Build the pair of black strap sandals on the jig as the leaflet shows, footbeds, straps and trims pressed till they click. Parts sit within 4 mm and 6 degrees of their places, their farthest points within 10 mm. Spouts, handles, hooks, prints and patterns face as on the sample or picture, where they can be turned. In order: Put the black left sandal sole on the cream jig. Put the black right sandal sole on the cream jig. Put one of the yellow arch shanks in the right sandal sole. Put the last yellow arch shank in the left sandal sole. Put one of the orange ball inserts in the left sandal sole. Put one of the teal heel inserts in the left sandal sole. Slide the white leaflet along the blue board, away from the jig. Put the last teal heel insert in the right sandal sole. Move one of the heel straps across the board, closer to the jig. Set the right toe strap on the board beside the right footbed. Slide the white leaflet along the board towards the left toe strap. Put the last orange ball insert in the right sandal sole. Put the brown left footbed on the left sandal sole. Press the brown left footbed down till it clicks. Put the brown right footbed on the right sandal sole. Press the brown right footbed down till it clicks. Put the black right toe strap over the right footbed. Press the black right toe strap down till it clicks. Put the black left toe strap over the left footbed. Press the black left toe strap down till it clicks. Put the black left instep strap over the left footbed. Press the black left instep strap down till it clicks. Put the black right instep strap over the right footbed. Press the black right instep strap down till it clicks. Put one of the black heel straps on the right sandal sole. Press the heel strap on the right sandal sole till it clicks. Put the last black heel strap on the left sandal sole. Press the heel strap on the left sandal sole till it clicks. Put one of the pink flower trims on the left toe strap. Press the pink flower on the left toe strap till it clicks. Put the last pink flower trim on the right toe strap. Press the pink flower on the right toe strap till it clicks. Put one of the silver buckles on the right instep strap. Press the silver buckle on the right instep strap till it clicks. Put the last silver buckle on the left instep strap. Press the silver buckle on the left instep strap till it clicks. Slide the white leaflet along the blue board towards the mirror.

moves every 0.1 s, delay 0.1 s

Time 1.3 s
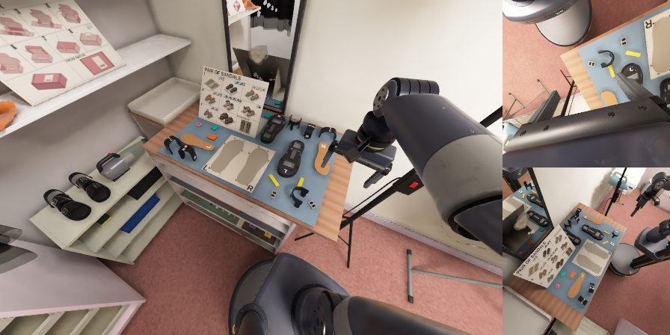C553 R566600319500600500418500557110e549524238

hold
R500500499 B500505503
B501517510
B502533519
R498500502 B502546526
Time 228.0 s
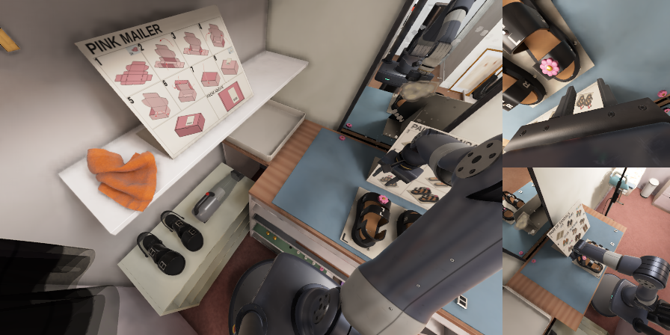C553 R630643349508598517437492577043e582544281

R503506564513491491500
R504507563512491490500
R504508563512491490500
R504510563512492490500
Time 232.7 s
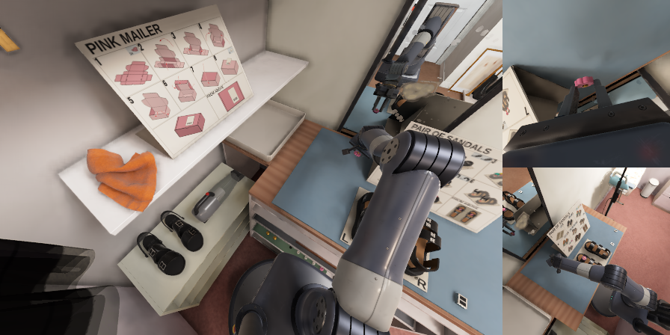C553 R634655384538586533451489586031e580560300

R507486431491529506500
R510486430491531504500
R512487431491531502500
R514487432491532500500
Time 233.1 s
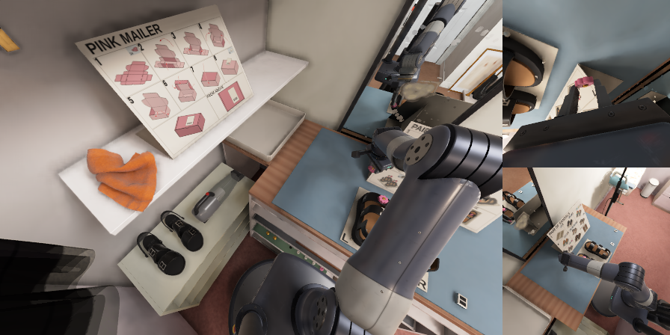C553 R638650355541591505493498600031e580550290

R516488434491533497500
R518488437491533495500
R521488440491533492500
R523489443491532489500
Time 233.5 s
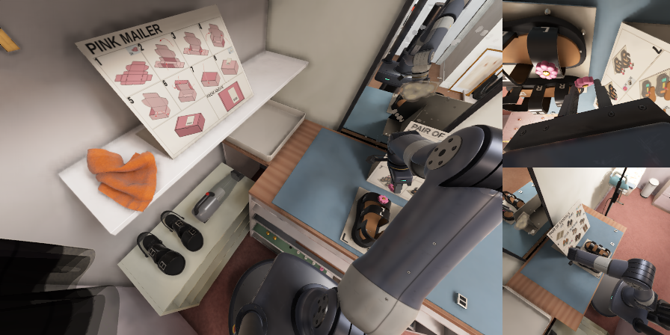C553 R645645328541587474540509591031e582547285

R525491447491531487500
R527494451491529485500
R529497454491528483500
R524502464493522484500
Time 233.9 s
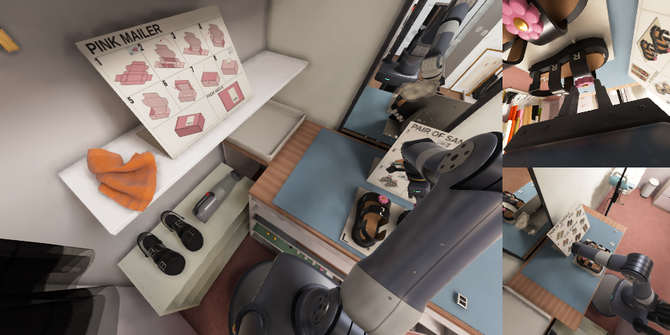C553 R657642307541573445577506564031e589551285

R517508477495514489500
R510509487497508493500
hold
hold
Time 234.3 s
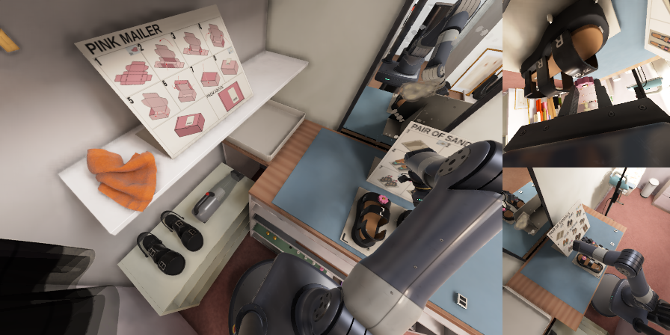C553 R662645300540565436585499552031e594556287

hold
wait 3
R499500500
hold
hold
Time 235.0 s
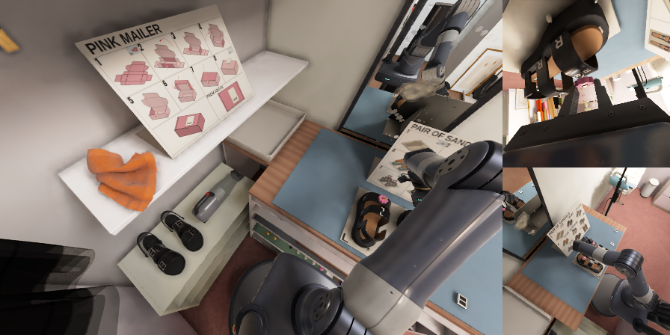C553 R661645301540566436585499552031e594556287

hold
R500502498
R500504497499501500500
R500505497
R500506499
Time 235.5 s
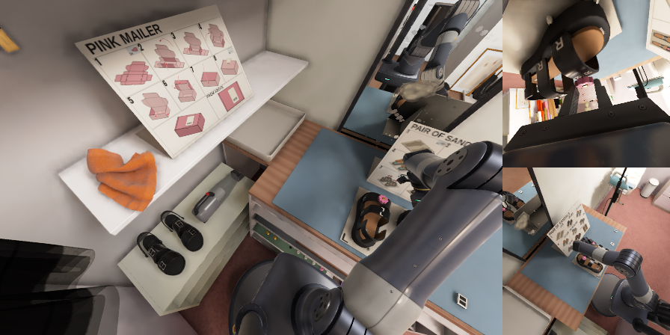C553 R662647300540565435586500552031e595557288

R499505499
R499505499
hold
hold
R500502499
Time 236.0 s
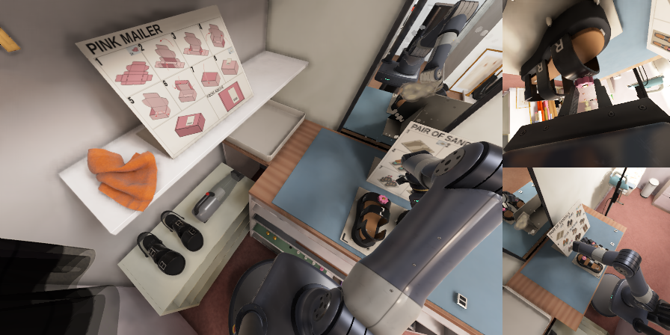C553 R662647300540564435586499552031e595558288

R500498499500500500500
R499497499499499500500
hold
R499499499499499500500
hold
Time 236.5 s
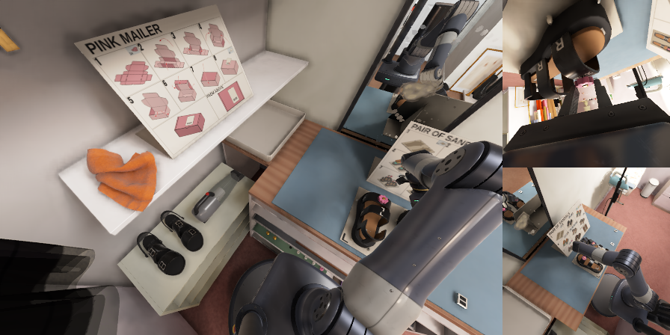C553 R661647300541564434585500552031e595557288

hold
hold
R500499500
R499500500
R499502500
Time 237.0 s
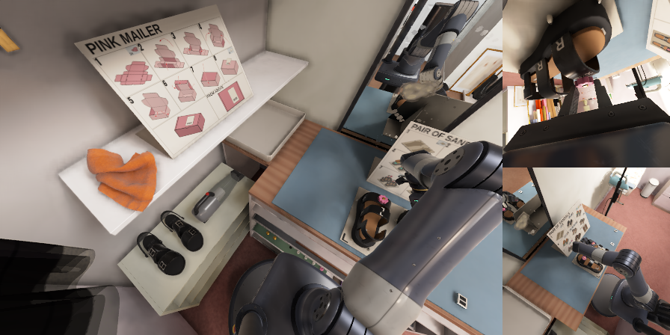C553 R661647300541563434585500553031e594558288

R500504500
R500504499
R500503499
hold
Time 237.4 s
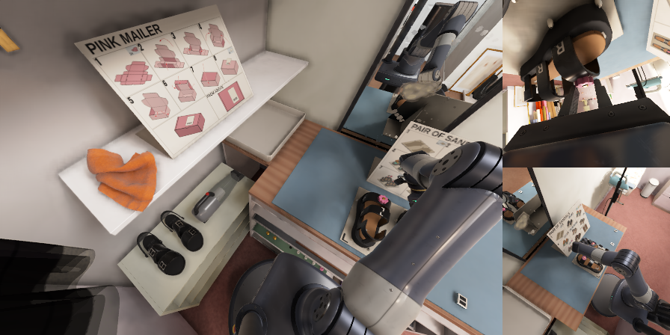C553 R661649300541563434585500553031e595558289

R499501499
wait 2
R500501499500500500510
R500501499500500500508
hold
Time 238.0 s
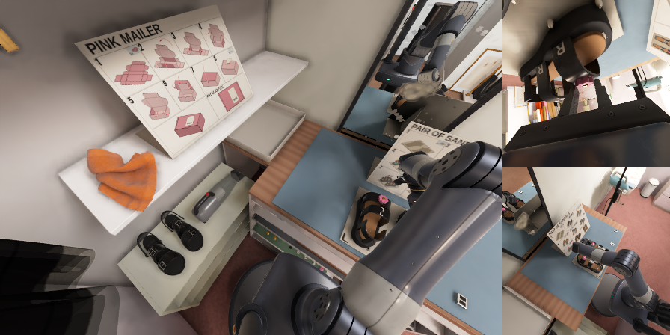C553 R661649300541563434585500553039e595559289

hold
R499494499502500501500
R500485500506500503500
R500483500512500507500
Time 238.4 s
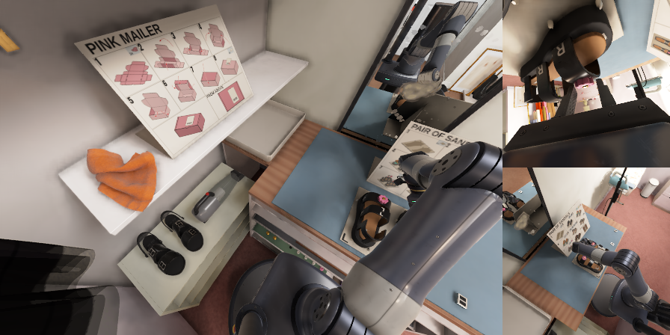C553 R661647300540565436585500553039e594556287

R500488499519500512500
R499494499523500515500
R499498500525500516500
R498502501526500516500
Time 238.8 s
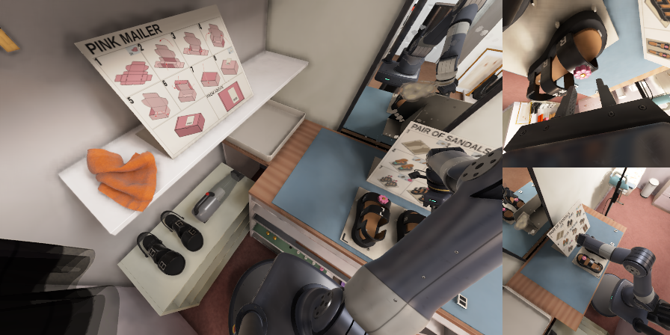C553 R661643301526586457585500553039e594547275

R498504501526500515500
R498505501523500514500
R498507502520500512500
R499506502514500508500
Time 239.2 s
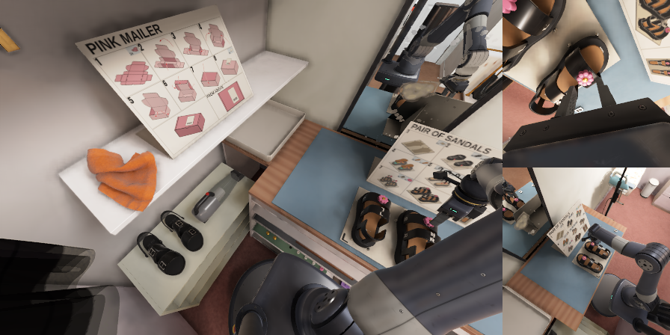C553 R661645302506599491585500553039e597545266

R499503500507501504500
hold
hold
hold
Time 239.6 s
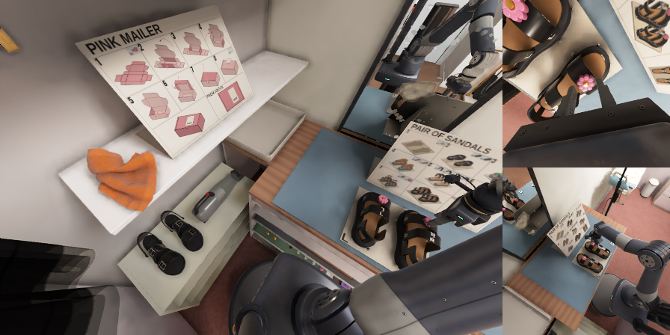C553 R661646302500600501585500553039e598545264

R500499499500500500476
hold
hold
R499500500
hold
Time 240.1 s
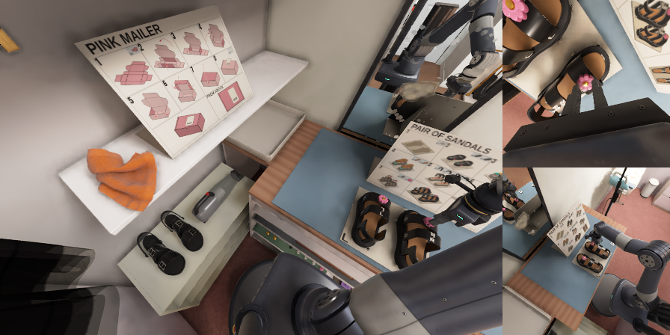C553 R661646302500600501585500553015e598545264

hold
R499503499499499500500
R499510499
R499514499
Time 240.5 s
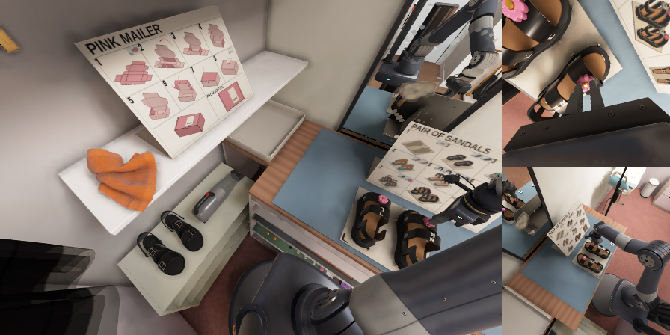C553 R660648302500600500584500554015e599546265

R499514499
R499518499
R499520499
R499521499
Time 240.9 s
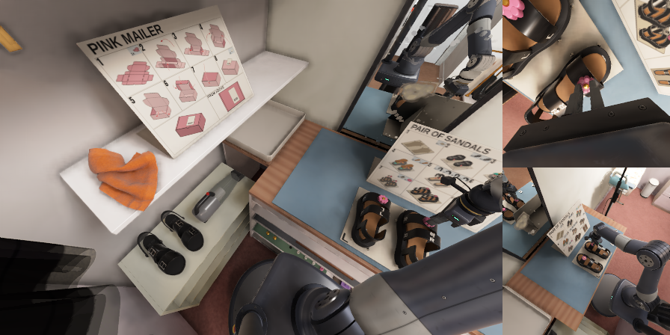C553 R661649303501600500584499554015e600546266

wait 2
R499520499
R499515499
R499509499
R499503499
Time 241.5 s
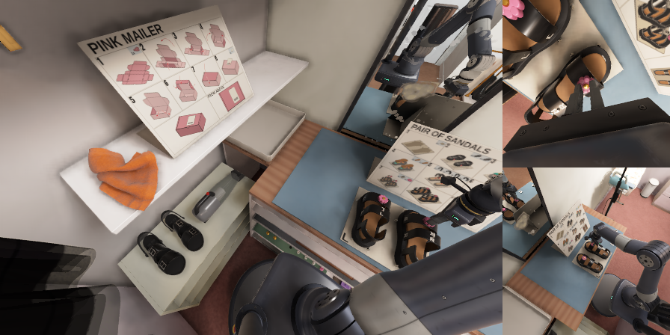C553 R661649303501600500584499554015e600546266

R499497499
R499495499
R500495499
hold
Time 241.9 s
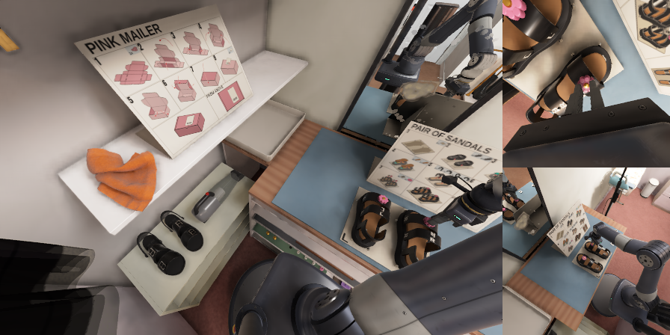C553 R660648302500600500584500554015e599545265

hold
hold
R503493494500494500520
R507487487500486500500
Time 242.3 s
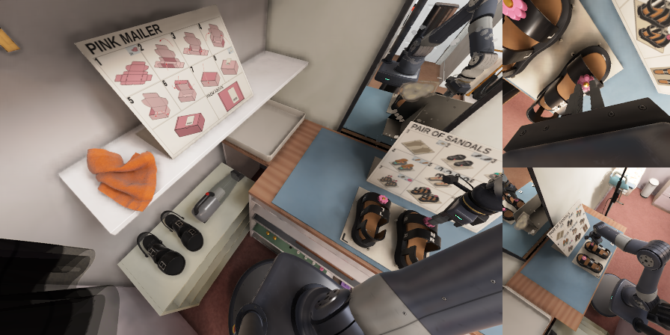C553 R661646301500600500583500556019e599545264

R513487479500478500500
R517492474500471501500
R519497470500468501500
R519500470500467500500
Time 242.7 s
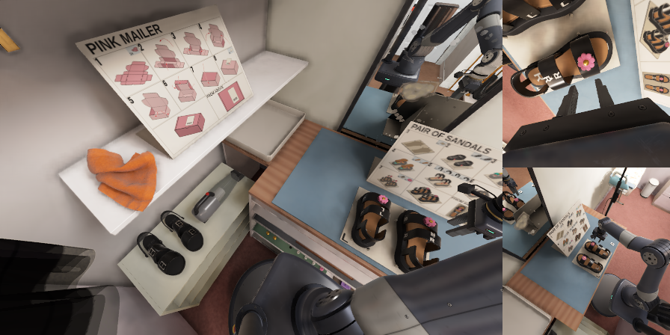C553 R668643291499600500554500584035e601545259

R518502470500467500500
R518503470500467500500
R519504470500466500500
R519505470500466500500
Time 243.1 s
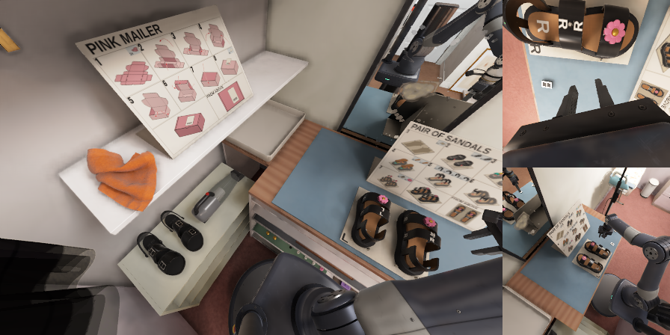C553 R676644278500600500508500600035e606547254

R519506471500467500500
R519506471500468499500
R518507471500467499500
R518507470499467500500
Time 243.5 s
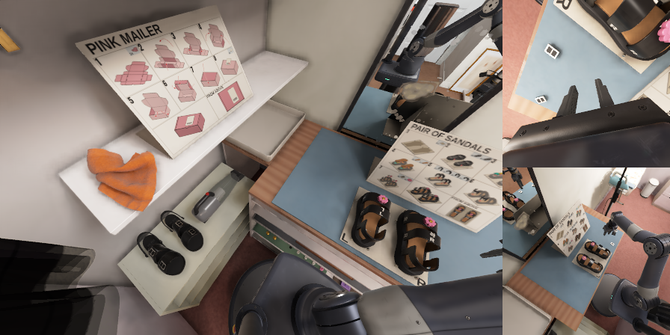C553 R685647266500600500460500592035e611551249

R519508470499467500500
R519508471500467500500
R518509470500466500500
R518510471500467499500
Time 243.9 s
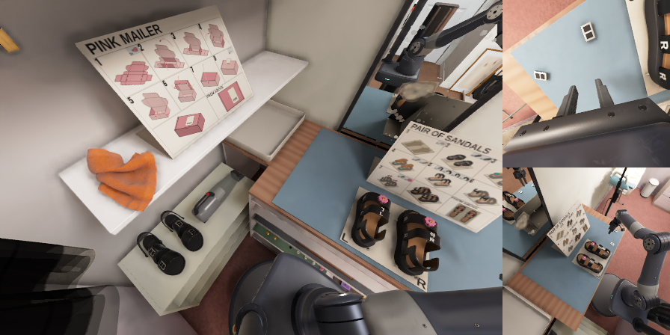C553 R693651253500600500421500561035e618556244

R519511471500467499500
R519512471500467500500
R518513471500467500500
R518515470500467499500
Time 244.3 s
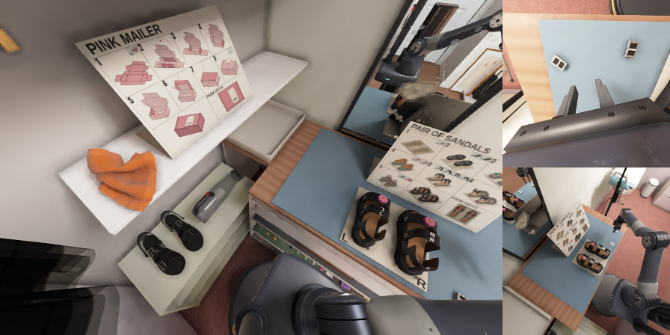C553 R702656241500600501401500517035e624565238

R518518471500468499500
R517520474499470500500
R512520480499477500500
R507517488500486499500
